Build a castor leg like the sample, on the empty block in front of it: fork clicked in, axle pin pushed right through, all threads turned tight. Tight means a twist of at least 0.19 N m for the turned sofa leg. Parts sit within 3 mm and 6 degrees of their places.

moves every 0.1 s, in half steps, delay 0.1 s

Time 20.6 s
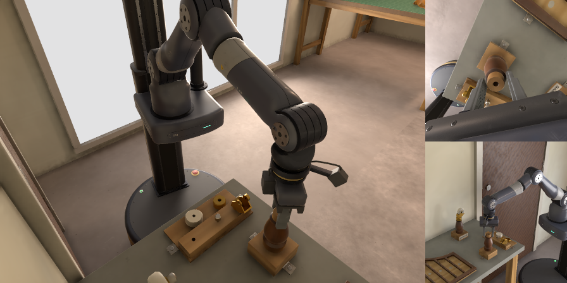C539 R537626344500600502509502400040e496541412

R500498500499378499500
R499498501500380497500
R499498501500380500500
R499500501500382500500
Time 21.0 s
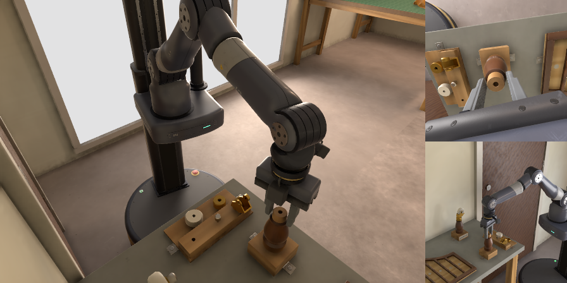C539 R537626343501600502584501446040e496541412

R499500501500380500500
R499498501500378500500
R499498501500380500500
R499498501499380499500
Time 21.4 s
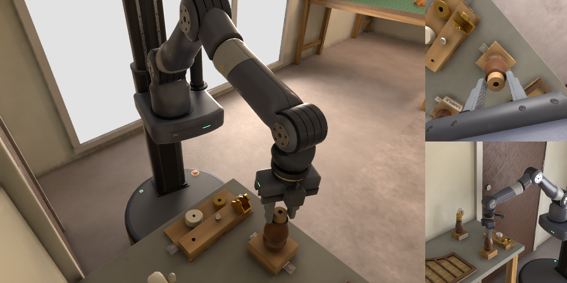C539 R537626344500600503595499532040e497541412

R499498501499380499500
R497498503500382500500
R497498503500380500500
R499498501500378500500
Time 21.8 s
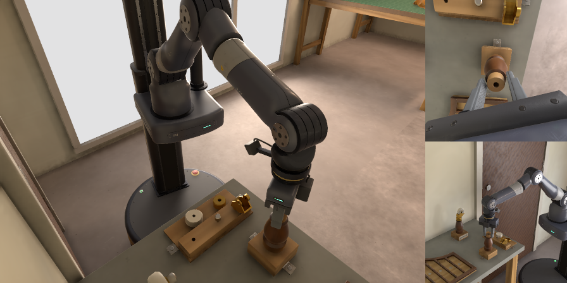C539 R537626344500600503534497594040e497541412

R499498501499380499500
R499500501499380499500
R496498501500382500500
R497498500500384500500
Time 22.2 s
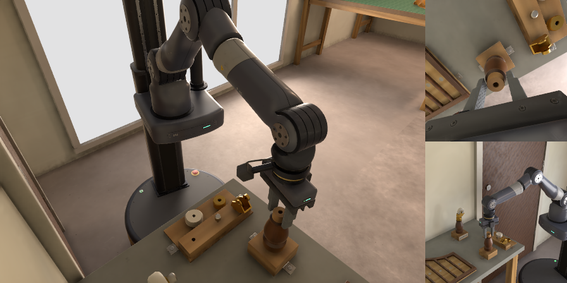C539 R537626344500600503448498585040e497541412

R499498501499404499500
R499498501499430499461
R499498501500462500500
hold
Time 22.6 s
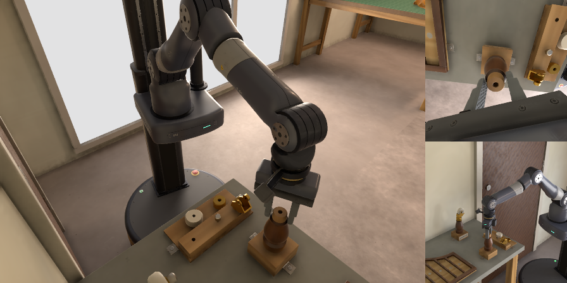C539 R537626344500600502407499538033e497541412

hold
R497500503500508500500
R497500503500546500500
R499500501500588500500
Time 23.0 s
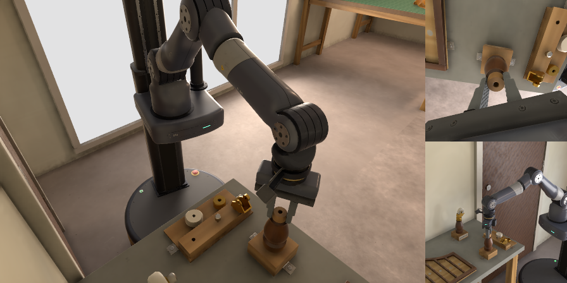C539 R537626344500600503409499541029e497541412

R499500501500608500500
R499500501500610500500
R499500501500610500500
R499500501500610500500
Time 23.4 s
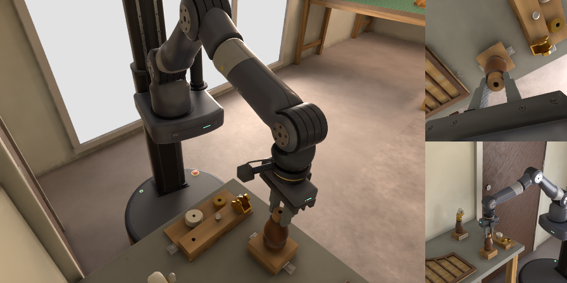C539 R537626344500600502465498594029e497541412

R499500501501612501500
R499500501501612501500
R499500501500610500500
R499500501500610500500
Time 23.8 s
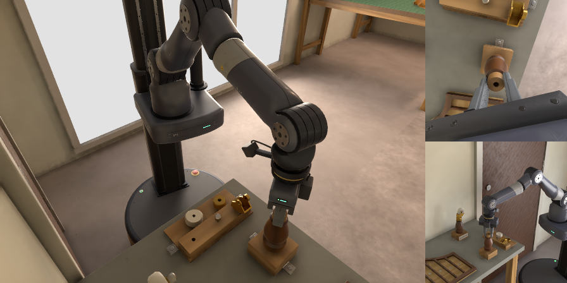C539 R537626344500600502545498589029e497541412

R499500501500610500500
R499500501501612499500
R499500501501610499500
R499500501501610499500
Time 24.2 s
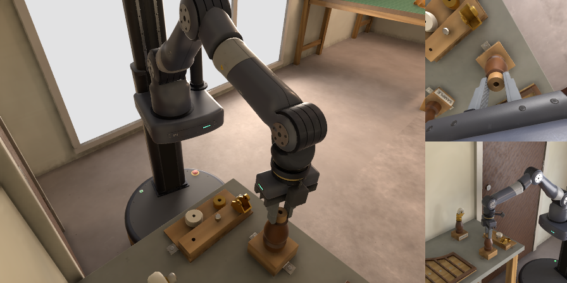C539 R537626344500600502596499527029e497541412

R499500501501610499500
R499500501501610499500
R499500501501612499500
R499500501501612499500
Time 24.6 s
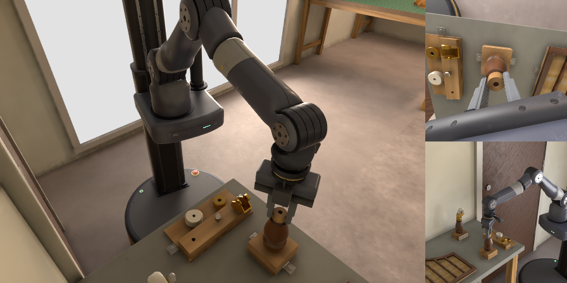C539 R537626344500600502585501448029e497541412

R499500501501610499500
R499500501500610500500
R499500501500610500500
R499500501500610500500
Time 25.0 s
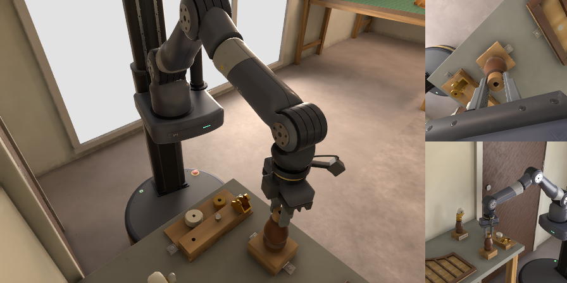C539 R537627344500600502519502402029e497541412

R499500501500610500500
R499500501500606500500
R499500501500590500500
R499500501500566500511
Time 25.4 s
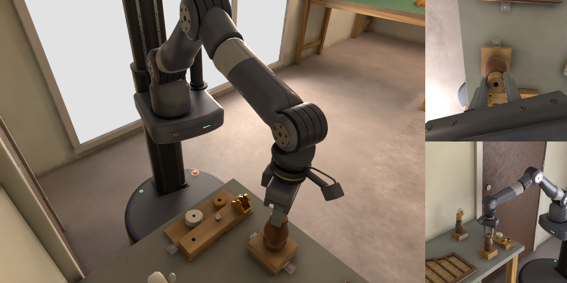C539 R537627344499600502444501417029e497541412

R499500501500538500500
hold
hold
R497496503500490500500
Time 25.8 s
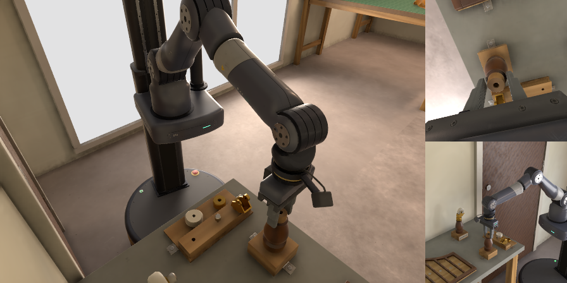C539 R537627344499600502426501433040e497541412

R497498500500450500500
R497498500500406500500
R497498500500384500500
R499498501501380499500
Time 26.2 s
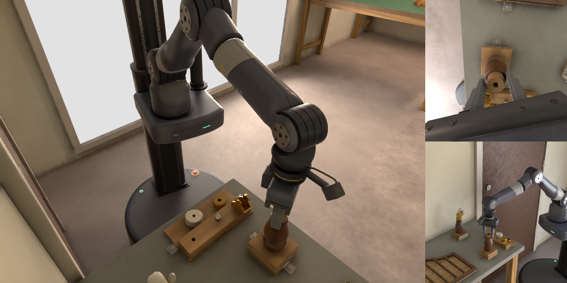C539 R537627344499600502465501406040e497541412

R499498501501380499500
R499498501499380499500
R500498500499380499500
R499498501500380500500
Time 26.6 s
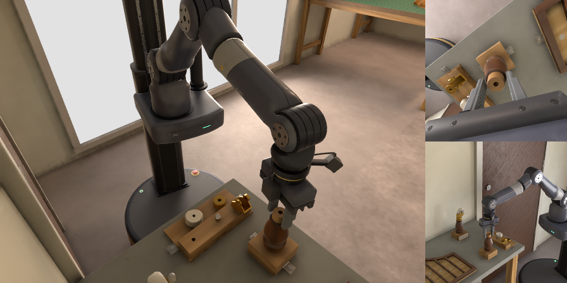C539 R537627344500600502551501414040e496541412

R499500501500378500500
R499498501499380499500
R499498501500382500500
R499498501500380500500
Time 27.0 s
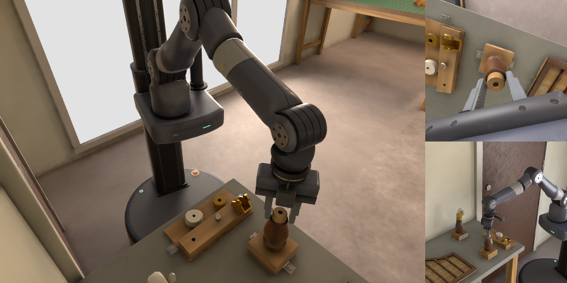C539 R537627343500600502599500487040e496541412

R499500501500378500500
R499498501500380500500
R499498501500380500500
R499498501499380499500
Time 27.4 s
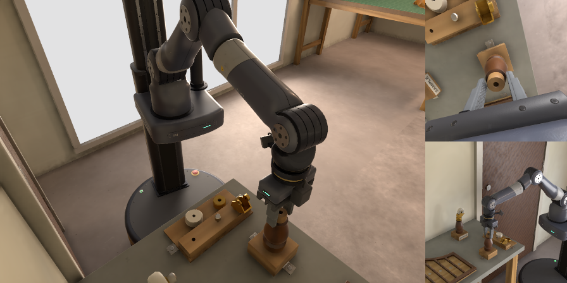C539 R537627344500600503572498569040e497541412

R499498501499380499500
R497498503500380500500
R497500503500380500500
R499500501500380500500
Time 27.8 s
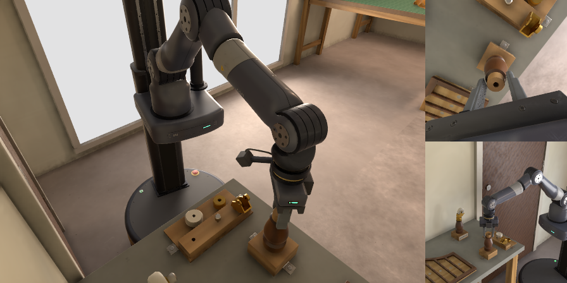C539 R537627344500600503491497600040e497541412

R499498501499380499500
R499498501499380499500
R497498500500380500500
R499498501500388500500
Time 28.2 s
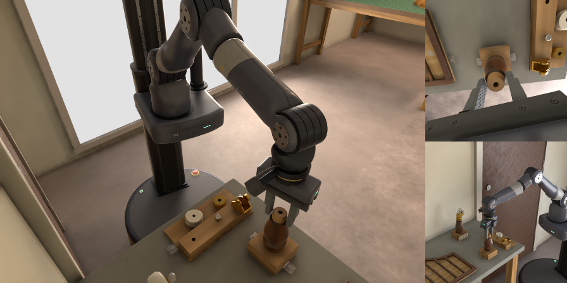C539 R537627344500600502416498554040e497541412

R499498501500430500500
R497498503499474499500
hold
hold
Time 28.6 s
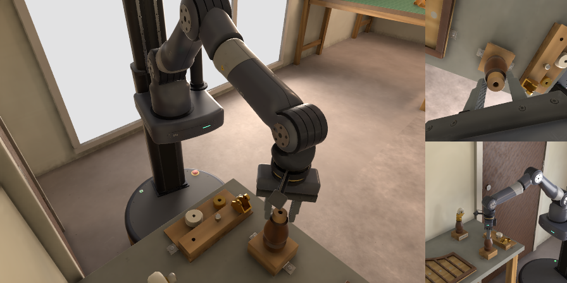C539 R537627344500600502401499514040e497541412

R499498501500502500461
hold
hold
hold
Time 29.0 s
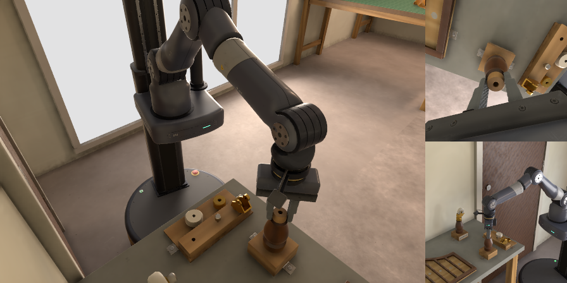C539 R537627344500600502401500515029e497541412

hold
hold
R499500501500508500500
R499500501500548500500
R499500501501590501500
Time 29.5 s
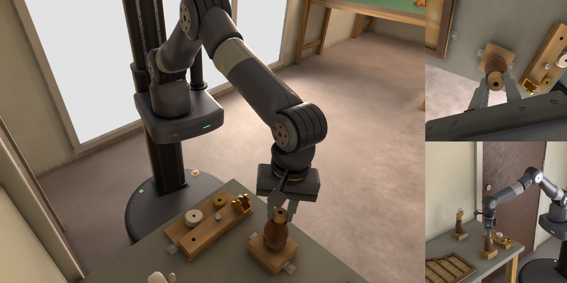C539 R537627344500600502402499517029e497541412

R499500501501610501500
R499500501500614500500
R499500501500616500500
R499500501501616501500
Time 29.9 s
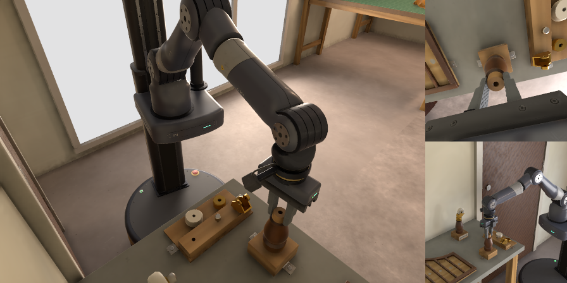C539 R537627344500600502440498580029e497541412

R499500501501614501500
R499500501501614499500
R499500501501614499500
R499500501503616500500
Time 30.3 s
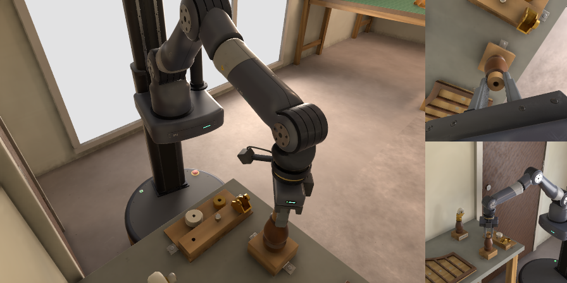C539 R537627344500600502522498598029e497541412

R499500501503616500500
R499500501501616499500
R499500501501616499500
R499500501501614499500
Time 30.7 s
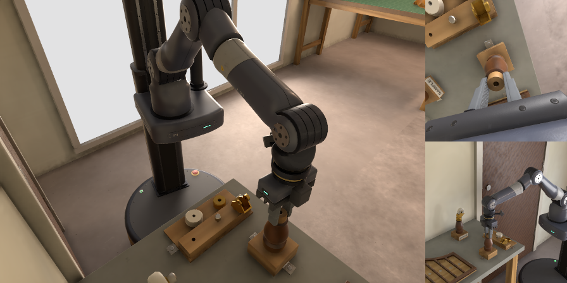C539 R537627343500600502588499547029e497541412

R499500501501614499500
R499500501501616499500
R499500501501616499500
R499500501500614500500
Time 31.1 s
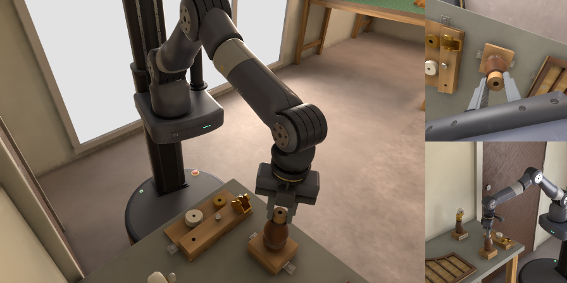C539 R537627343500600502593501464029e497541412

R499500501500614500500
R499500501500616500500
R499500501500616500500
R499500501500614500500
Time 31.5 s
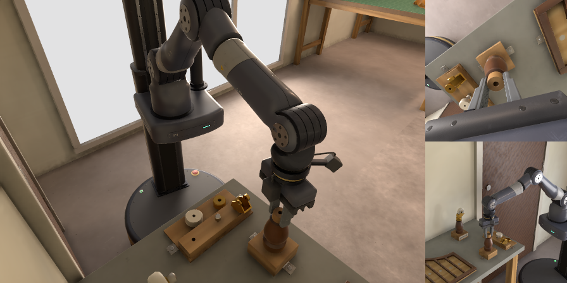C539 R537627343500600502533502406029e497541412

R499500501500614500500
R499500501500614500500
R499500501500592500500
R499500501500568500511
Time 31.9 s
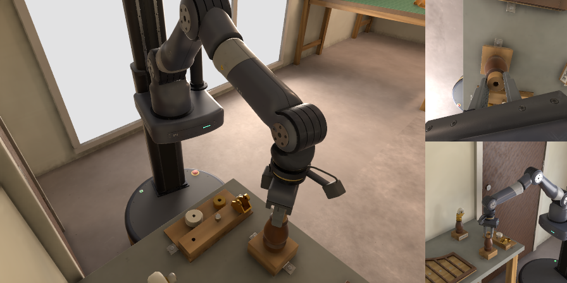C539 R537627344500600502451501413029e497541412

R499500501500538500500
hold
hold
R499498501500492500500
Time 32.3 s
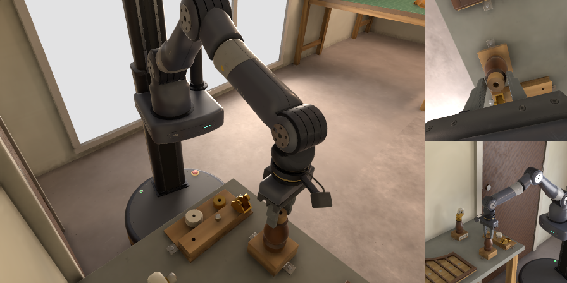C539 R537627344499600502426501433040e497541412

R499498501500450500500
R499498501500404500500
R500498500499384499500
R499498499499382499500
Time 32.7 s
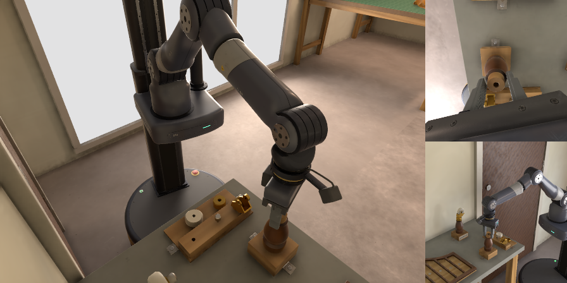C539 R537627344499600502455501411040e497541412

R497498500500380500500
R499498501500380500500
R499498501500378500500
R499498501500380500500
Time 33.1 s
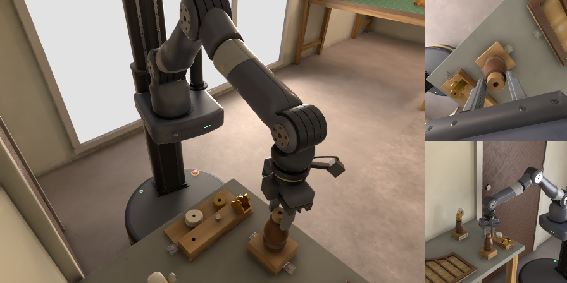C539 R537627343500600502541502409040e497541412

R499498501500380500500
R499498501500380500500
R499498501500380500500
R499498501500380500500
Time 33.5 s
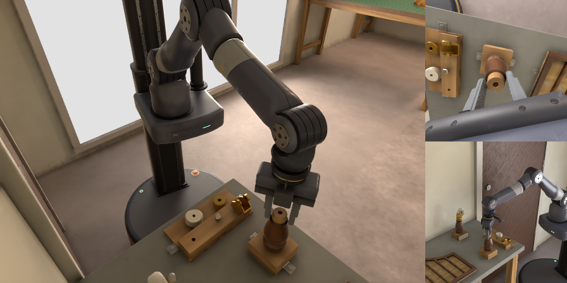C539 R537627343500600502597501475040e497541412

R499498501501380499500
R499498501501380499500
R499500501499380499500
R499500501499380499500
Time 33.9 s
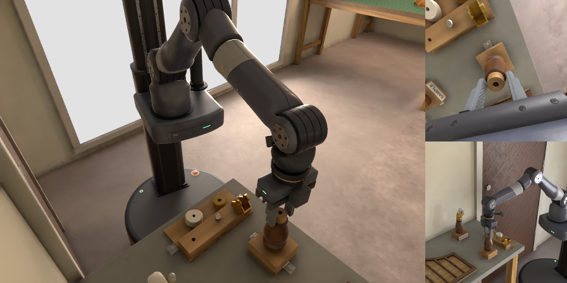C539 R537627344500600503580498560040e497542412

R499498501499380499500
R499498501500380500500
R497498503499380501500
R497498503499382499500
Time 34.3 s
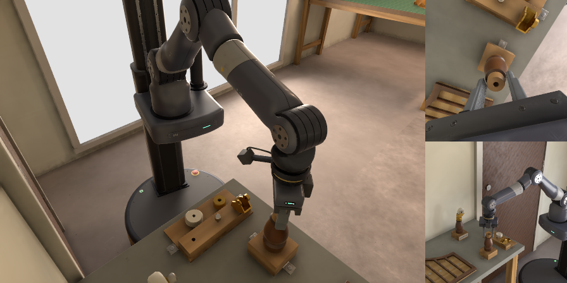C539 R537627344500600503502497600040e497542412

R499498501499380499500
R497498500500384500500
R499498501500404500500
R499498501500430500461
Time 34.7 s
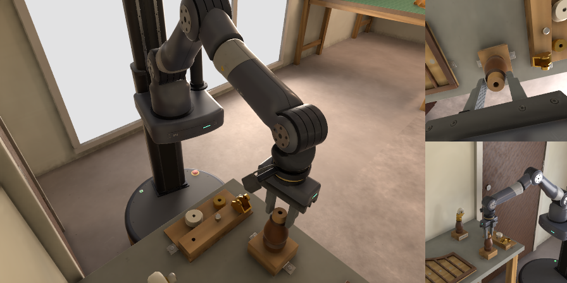C539 R537627344499600503424498565040e497542412

R499498501499464499500
R499500501499488499500
hold
R499500501500508500500
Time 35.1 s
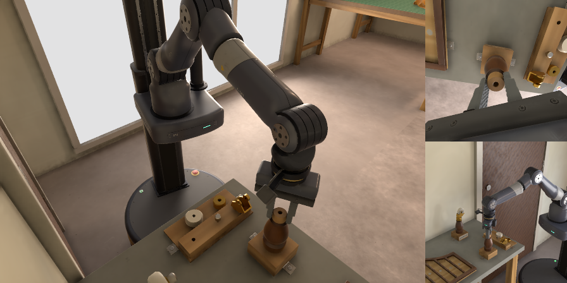C539 R537627344500600502407499537029e497541412

R499500501500548500500
R499500501500592500500
R499500501500612500500
R499500501501616501500
